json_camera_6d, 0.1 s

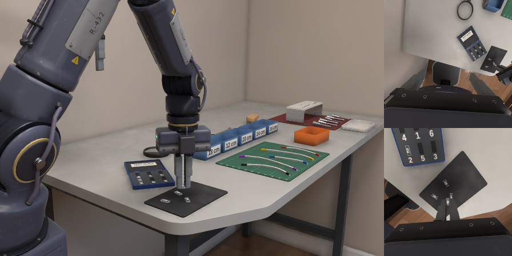R -19 118 845, 0 97 23, 97 -5 24, 7. L -277 -157 959, -1 97 23, 90 11 -43, 110. Camera 358, 1 -97 -23
{"right": {"position": [-0.019, 0.118, 0.845], "rotation": [-0.242, -0.222, 0.945, 0.970, -0.054, 0.236], "gripper": 0.007}, "left": {"position": [-0.277, -0.157, 0.959], "rotation": [0.443, -0.200, 0.874, 0.896, 0.112, -0.429], "gripper": 0.110}}

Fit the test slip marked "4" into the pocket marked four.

{"right": {"position": [-0.051, 0.104, 0.881], "rotation": [-0.248, -0.221, 0.943, 0.969, -0.051, 0.243], "gripper": 0.004}, "left": {"position": [-0.277, -0.157, 0.959], "rotation": [0.443, -0.201, 0.873, 0.896, 0.111, -0.430], "gripper": 0.110}}
